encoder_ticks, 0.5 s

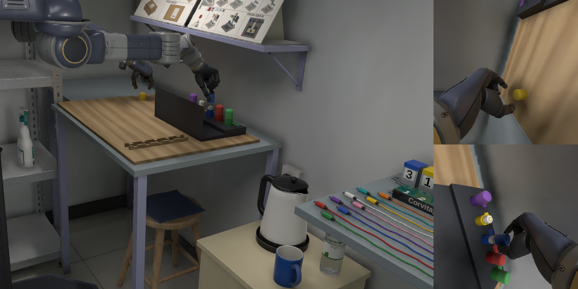R joints -16 87 -95 33 60 -53 13, 695 106 961, 27 -33 -91, 77 63 0, 13, tips 15 28 125, 15 67 125, 7 45 63, -10 43 56, -22 42 51. L joints 69 94 -115 75 83 -25 -13, 580 498 914, 15 40 -90, -94 35 0, 26, tips 15 -18 124, 15 -75 126, 6 -43 74, -9 -40 66, -21 -39 59. Torso joints 578. Base. Camera -171 -1325 1368, 51 79 -34, 85 -51 8
1869,3040,965,2420,2733,1448,2199,13,15,28,125,15,67,125,7,45,63,-10,43,56,-22,42,51,2836,3120,741,2897,2992,1763,1897,26,15,-18,124,15,-75,126,6,-43,74,-9,-40,66,-21,-39,59,578,0,0,2048

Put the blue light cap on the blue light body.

1872,3022,966,2416,2731,1467,2203,0,16,39,122,16,57,123,7,45,63,-10,43,56,-21,42,51,2823,3082,703,2873,2959,1806,1914,26,15,-19,124,15,-76,126,7,-43,74,-10,-40,65,-21,-39,60,578,0,0,2048
